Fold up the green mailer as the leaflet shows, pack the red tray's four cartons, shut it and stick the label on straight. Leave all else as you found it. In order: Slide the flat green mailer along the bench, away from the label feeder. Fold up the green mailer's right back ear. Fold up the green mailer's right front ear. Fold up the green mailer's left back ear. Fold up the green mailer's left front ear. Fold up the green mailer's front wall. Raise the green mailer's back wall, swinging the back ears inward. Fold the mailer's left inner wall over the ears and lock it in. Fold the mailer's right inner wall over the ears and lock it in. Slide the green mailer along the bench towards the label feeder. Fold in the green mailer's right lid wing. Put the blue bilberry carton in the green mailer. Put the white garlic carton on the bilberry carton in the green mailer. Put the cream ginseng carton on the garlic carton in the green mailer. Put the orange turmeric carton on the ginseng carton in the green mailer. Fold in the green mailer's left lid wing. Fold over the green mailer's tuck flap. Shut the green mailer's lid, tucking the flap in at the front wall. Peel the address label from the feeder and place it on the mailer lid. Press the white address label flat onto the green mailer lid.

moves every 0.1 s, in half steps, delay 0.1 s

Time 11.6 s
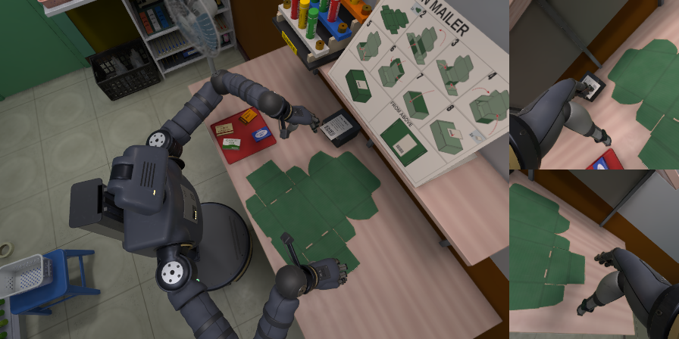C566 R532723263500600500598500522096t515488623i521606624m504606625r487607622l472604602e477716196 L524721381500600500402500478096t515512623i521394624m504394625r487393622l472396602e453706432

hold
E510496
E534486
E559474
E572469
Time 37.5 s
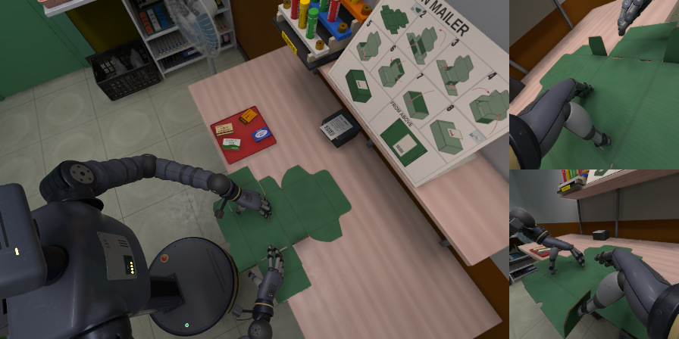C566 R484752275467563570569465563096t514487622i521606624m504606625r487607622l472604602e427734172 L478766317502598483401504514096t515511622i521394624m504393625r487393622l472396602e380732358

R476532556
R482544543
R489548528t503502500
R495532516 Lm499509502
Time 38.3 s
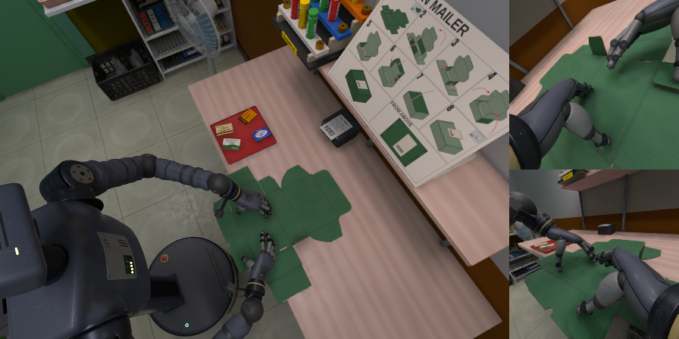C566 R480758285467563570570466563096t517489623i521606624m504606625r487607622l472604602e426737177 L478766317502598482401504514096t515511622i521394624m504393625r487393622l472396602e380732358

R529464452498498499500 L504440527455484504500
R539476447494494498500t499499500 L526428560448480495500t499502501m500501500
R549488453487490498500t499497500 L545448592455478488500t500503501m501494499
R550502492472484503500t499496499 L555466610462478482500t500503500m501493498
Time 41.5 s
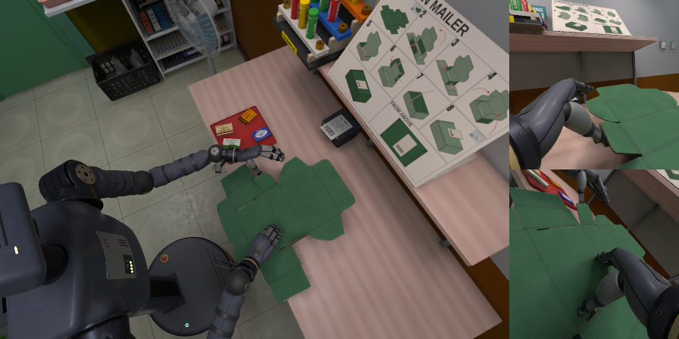C566 R489765290523594526544466583096t514487623i521606624m503609625r487607622l472604602e442735183 L497740354575549456436570468096t514512623i521394624m504394625r487393622l472396602e373740344

R510526499490500527500t501504501m501495501 L549512451491504511500t503500500e530492512
R510528499489500528500m501494502 L556532451490502515500e538492508
R508528498489500528500t502505502 L555552455491500521500e544492498
R507528497490498527500t502506502m501494501 L553568458490498522500e548492488
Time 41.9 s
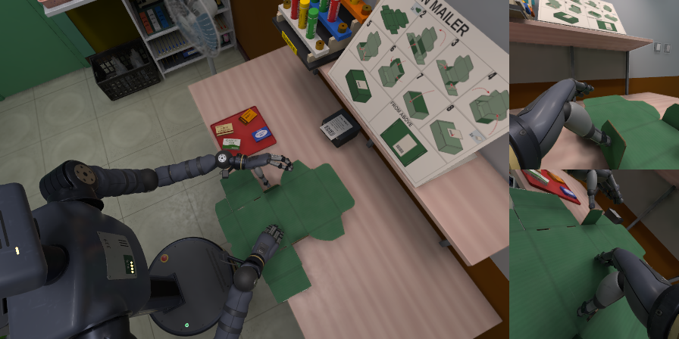C566 R490766291505598518549482585096t514486622i521606624m504608625r487607622l472604602e451732187 L507744344569552451429561465096t515513623i521394624m504394625r487393622l472396602e381738345

R505528496490498527500t502506502m501493501 L541574467492498519500e540494486
R505528496490500527500 L526568474494500513500e529498485
R501526496495500518500t501506502 L511544486
Rt500506502m499495502 L504514498
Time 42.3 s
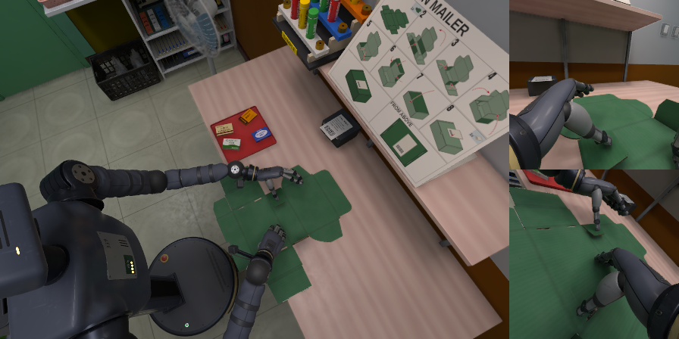C566 R491766291488599511551497586096t516488623i521606624m506606624r487607622l472604602e456730191 L514757337563557447422550462096t518512623i521394624m504394625r487393622l472396602e388737342

R496524495497500505500 L496490509
Rm499494503 L492466523t496502499
Rt500503501m498493503 L486456541500498500500
L475464553t497500499
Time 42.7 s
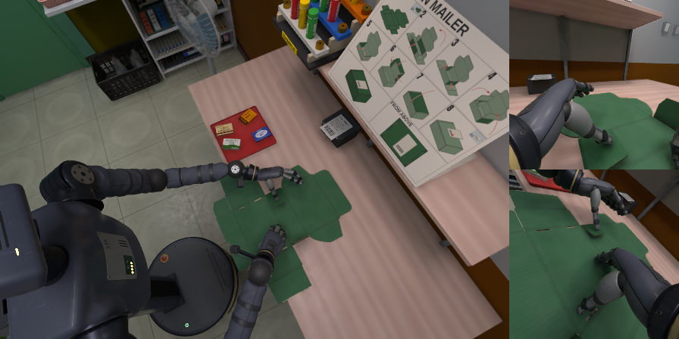C566 R491766291488599512551496586096t516489623i521606624m505607625r487607622l472604602e456731191 L513753340563558448422550462096t517512623i521394624m504394625r487393622l472396602e385736348

L456484564498502503500t499500500
L435502567496506507500
Rt500503500 L411514538497510505500
Rt500502500 L394518502500514500500
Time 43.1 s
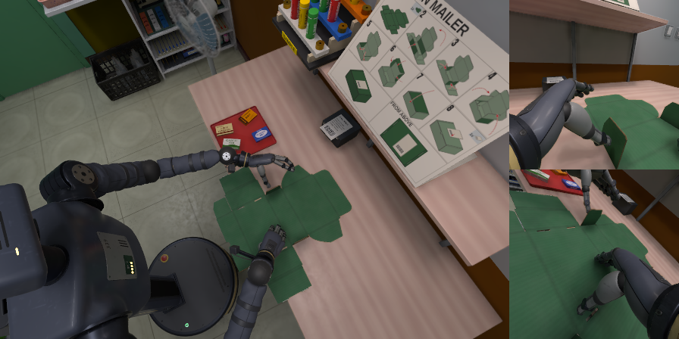C566 R491766291488599512551495586096t515489623i521606624m505607625r487607622l472604602e456731190 L501750352560559446420547463096t515512623i521394624m504394625r487393622l472396602e373735355

Rm498494502 L386520481501518498500
Rt500503501 L384520477501518496500
L384522477501518496500
Rt500504501 L384522480501518496500
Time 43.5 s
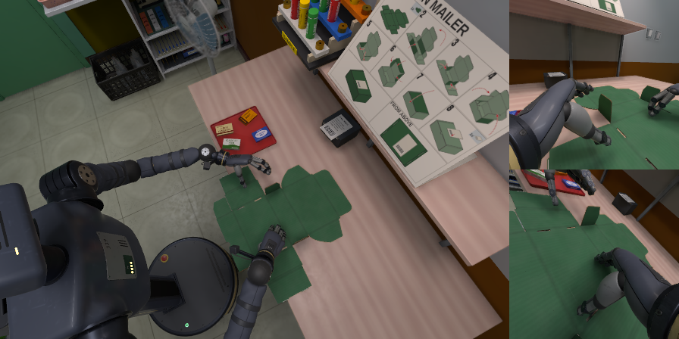C566 R491766291488599512551495586096t515488623i521606624m504606625r487607622l472604602e456731191 L475754348554558439417549473096t515512623i521394624m504394625r487393622l472396602e351736352

L384520480501518496500
Rt500505501 L389520480501518496500e417484477
L429514488
Rt501506501 L476508496500506500500
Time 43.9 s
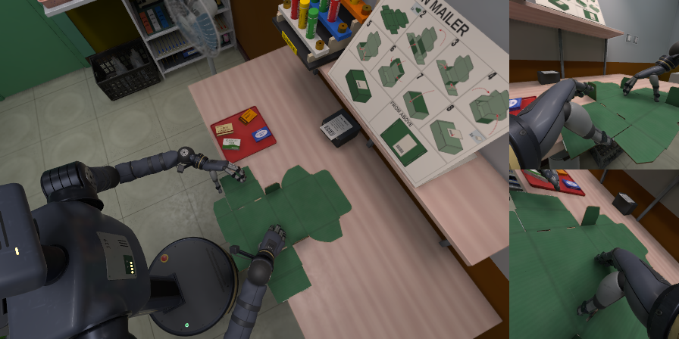C566 R491766291488599512551495586096t515488623i521606624m504607625r487607622l472604602e456730191 L451758344548558434416552484096t515512623i521394624m504394625r487393622l472396602e335733347

hold
Rt501504501
hold
Rt500503500m498492501
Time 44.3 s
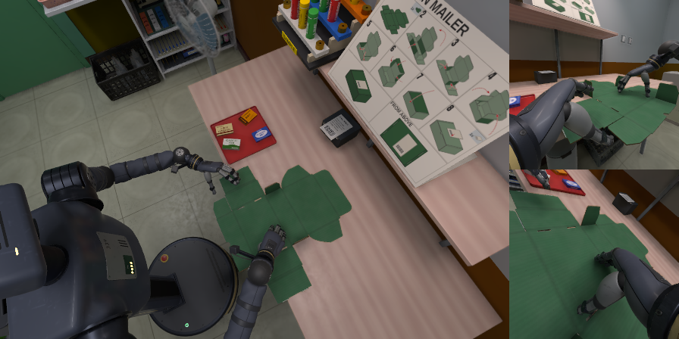C566 R491766291488599512551496586096t515489623i521606624m504607625r487607622l472604602e456730191 L450758344547557433416552485096t515512623i521394624m504394625r487393622l472396602e335733347

L503506499
R499526494 L509528489
Rt501505501m498492502 L515554474499500502500
L522548462
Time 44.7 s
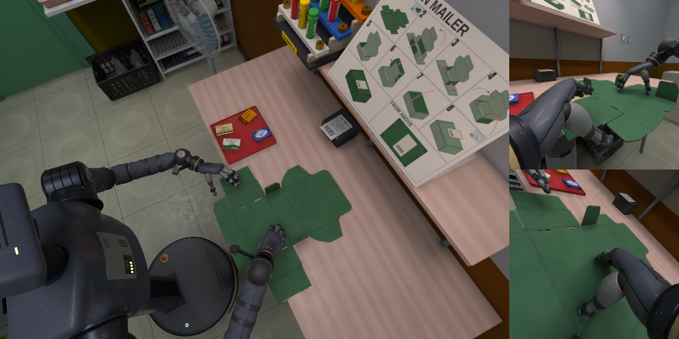C566 R491766291488599511550496586096t515488622i521606624m504607625r487607622l472604602e456730191 L451764341547557433416552485096t515512623i521394624m504394625r487393622l472396602e337736344

L524524456
Rm498492503 L519484467
L514450483
L515438484498500506500
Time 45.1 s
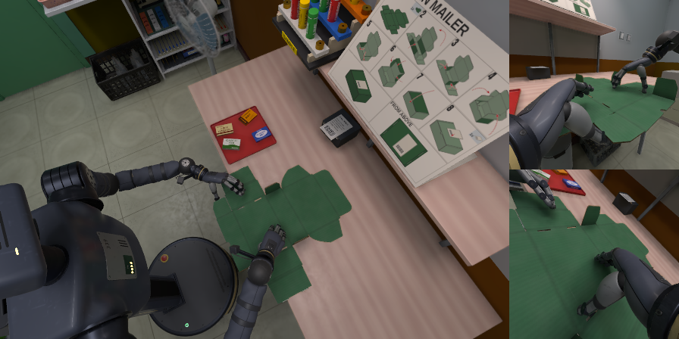C566 R491766291488599512550496586096t515488622i521606624m504607625r487607622l472604602e456730191 L454761334547558433415551485096t514513622i521394624m504394625r487393622l472396602e338736343

Rm498491502 L523446472496500514500
L532460461496500521500
Rm499491502 L538472453495500526500
L538486446495500518500t502499501
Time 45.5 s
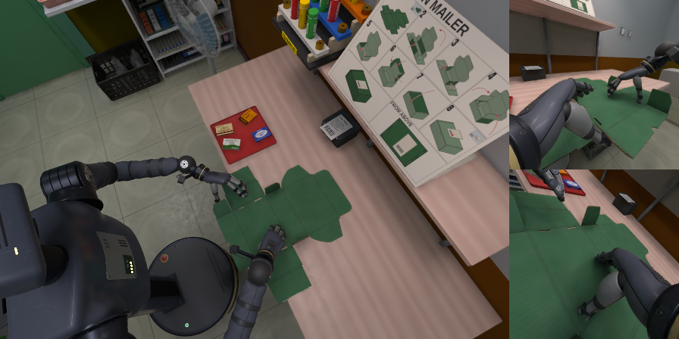C566 R491766291488599512550496586096t515488622i521606624m504607625r487607622l472604602e456730191 L459752326538562431409539485096t514513622i521394624m504394625r487393622l472396602e341731355

L536498440496498509500
L534516441t502498501
L529530448t502498500
L523542458499500502500t502497500
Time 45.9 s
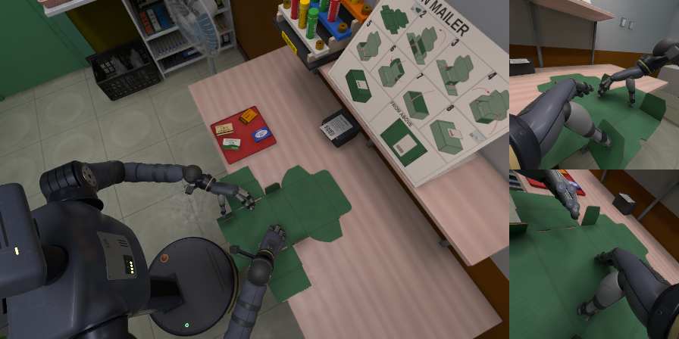C566 R491766291488599512550496586096t515488622i521606624m504607625r487607622l472604602e456730191 L466755314536562430408535484096t515513623i521394624m504394625r487393622l472396602e348735351

L517548470
L511534486
L506512499t501499501
L497484512t499497501
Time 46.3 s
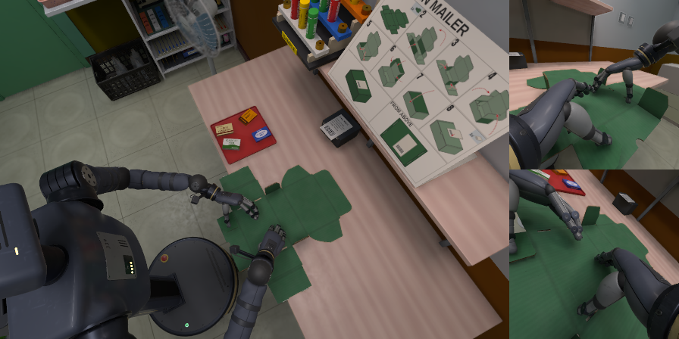C566 R491766291488599512550496586096t515489622i521606624m504607625r487607622l472604602e456730191 L468761310535562430407534484096t518511623i521394624m504394625r487393622l472396602e350737348

L491462525t498496501
L486456541
Rm498491502 L477464550503498499500t498499500
L455476554512494496500t498503500
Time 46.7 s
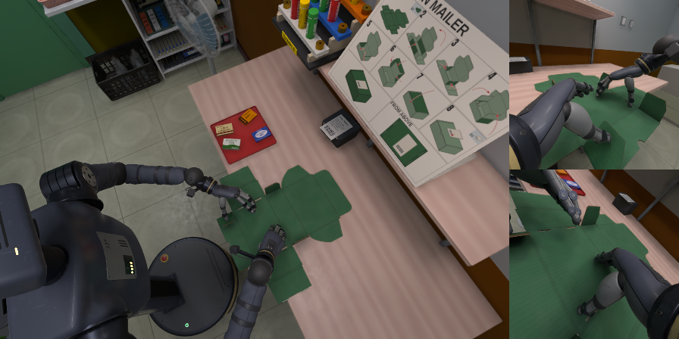C566 R491766291488599512550496586096t515488622i521606624m504607625r487607622l472604602e456730191 L464753317536563431408534483096t516507624i521394624m504394625r487393622l472396602e346733354

L433486547522490493500t499505499
L430498509532488492500e409480472
L439504470537484491500e417510408
L447508449540480490500
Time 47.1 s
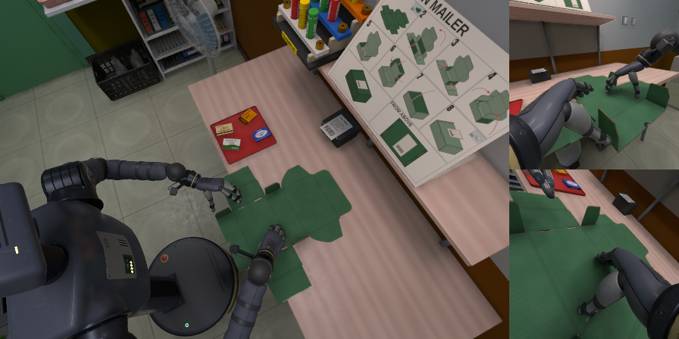C566 R491766291488599512550496586096t515488622i521606624m504606625r487607622l472604602e456730191 L450751321546573450412544483096t515512623i521394624m504394625r487393622l472396602e328730348

L465518439538482475500t501500500
L491534430535488454500
L504546424534492441500
Rm499490502 L506550421531494437500
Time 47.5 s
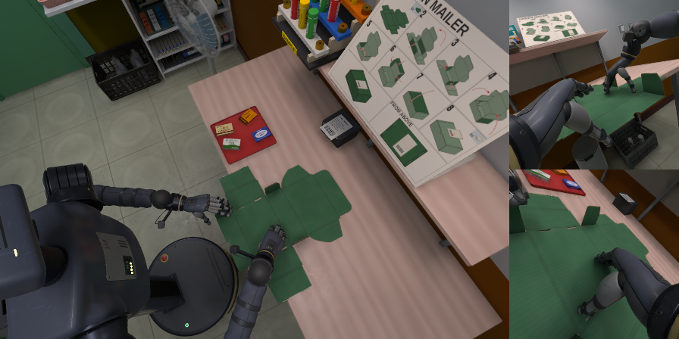C566 R491766291488599512550496586096t515489622i521606624m504607625r487607622l472604602e456730191 L446757307572565475431572490096t516512623i521394624m504394625r487393622l472396602e319731331

L506544428528496442500t499500500
L506524458515498467500
hold
L503500502500500500500
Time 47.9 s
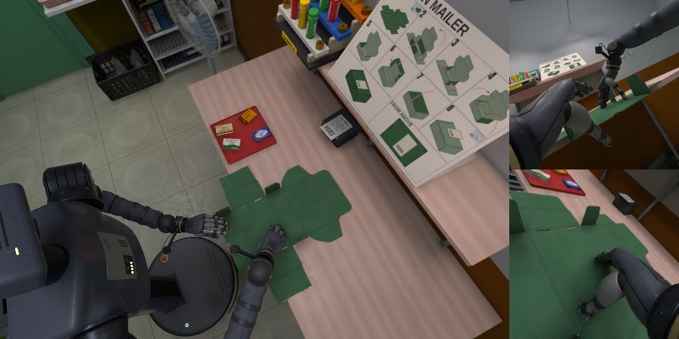C566 R491766291488599512550496586096t516489622i521606624m504607625r487607622l472604602e456730191 L447762297587546484453588499096t515512623i521394624m504394625r487393622l472396602e324734331

L502500504500500500500
L503500502
hold
Rt500504501
hold
L511502505
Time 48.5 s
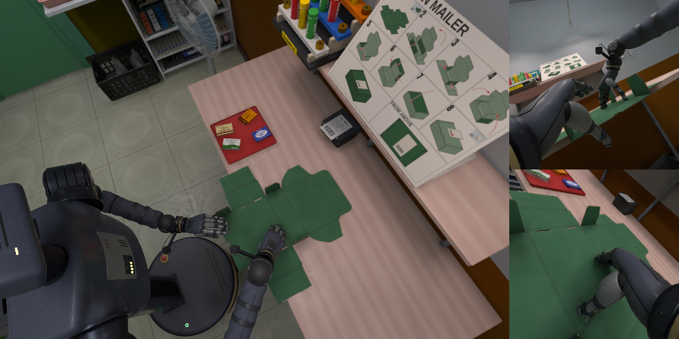C566 R491766291488599512550496586096t516489622i521606624m504606625r487607622l472604602e456730191 L447762297587546484453588499096t515512623i521394624m504394625r487393622l472396602e325734331

L538506518
L558504528
L544482521499500504500
L521458509500500512500
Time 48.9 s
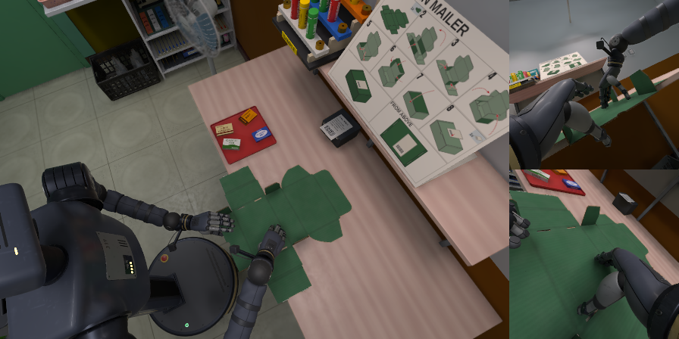C566 R491766291488599512551496586096t516489622i521606624m504606625r487607622l472604602e456730191 L455762301587547484453588499096t516513622i521394624m504394625r487393622l472396602e330737332

L523440505500496522500
L539440509500492533500t498496502
Rt499504501 L552454512498492544500t498493502e532522359
L557472515497490553500t499491503e571526365
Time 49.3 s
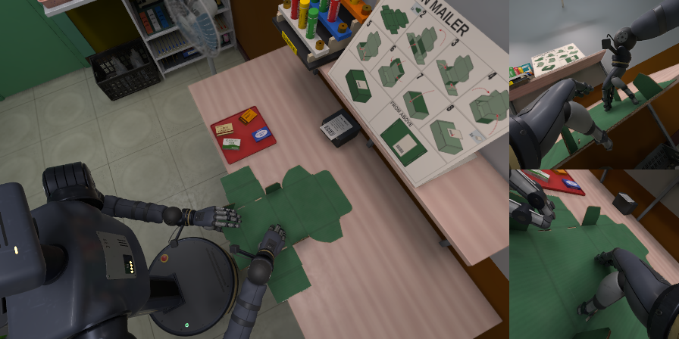C566 R491766291488599512551496586096t516489622i521606624m503607625r487607622l472604602e456730191 L460751303577563486437577497096t515518621i521394624m504394625r487393622l472396602e331739312

L558488521495488559500t500491503e608528403
L560500525492486567500t501492503e639528459
L562510526489484572500t501491503e661526516
L556520524487484575500e665516565
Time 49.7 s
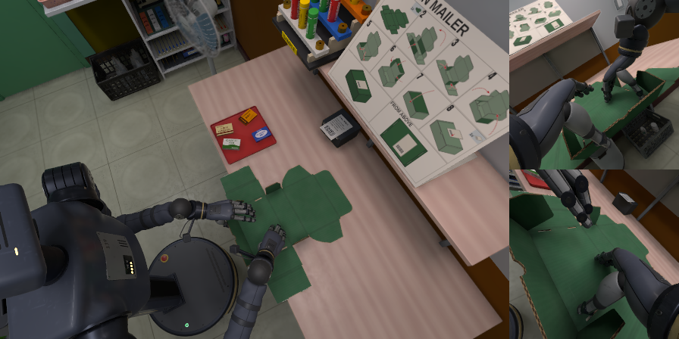C566 R491766291488599512551496586096t515489623i521606624m503607625r487607622l472604602e456731191 L470750307543589488410542487096t514515622i521394624m504394625r487393622l472396602e358745302

L546530521487486575500t502491503e657498593
Rm500490502 L528536511487490575500e636482598
L511540505485494574500t504493502e614470589
L500544500486498565500e586468570
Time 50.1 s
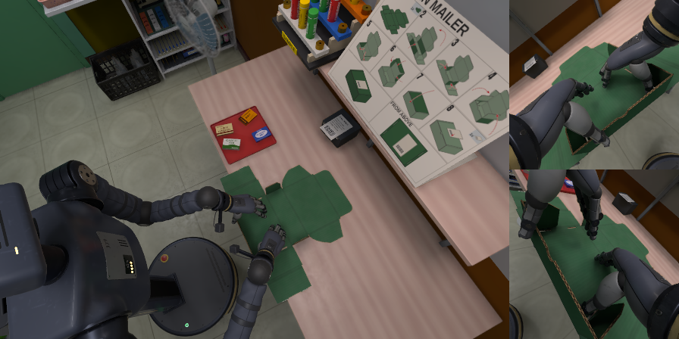C566 R491766291488599512551496586096t515489623i521606624m503607625r487607622l472604602e456731191 L475756310492598480404488477096t512512623i521394624m504394625r487393622l472396602e388742321

L495542497488500552500t505493502e559472553
L495530497493500529500t505493502e528486530
Lt505491503
Lt505492503
